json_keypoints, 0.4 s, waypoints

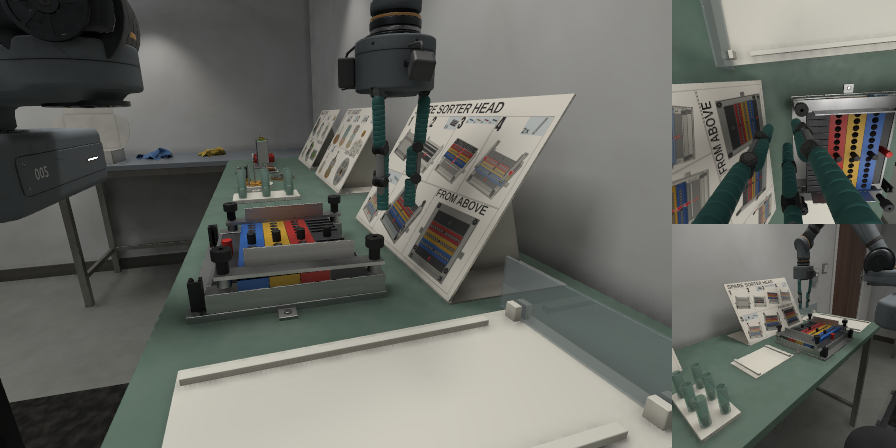R 560 8 135, 0 -1 -100, -77 -64 0, 34. Base. Camera 373 -453 248, 21 93 -30, 97 -23 -2
{"arm": {"points": [559.4, 8.5, 254.9, 580.5, 25.0, 134.9, 539.1, -9.2, 134.9]}, "base": [0.0, 0.0, 0.000]}

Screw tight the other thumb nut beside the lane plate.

{"arm": {"points": [559.2, 8.4, 254.9, 580.5, 24.7, 134.9, 539.0, -9.2, 134.9]}, "base": [0.0, -3.8, 0.028]}
